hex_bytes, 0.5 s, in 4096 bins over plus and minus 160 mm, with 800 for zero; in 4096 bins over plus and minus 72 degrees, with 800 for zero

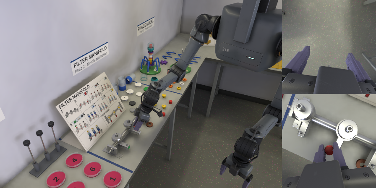R -28 806 873, -38 92 -4, -12 -1 99, 22. L 411 842 564, 0 100 0, -65 0 76, 94. Base. Camera 904, 0 56 83, 100 0 0

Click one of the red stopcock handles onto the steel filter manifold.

A69469948800800800DDD800800800800800800000800800800
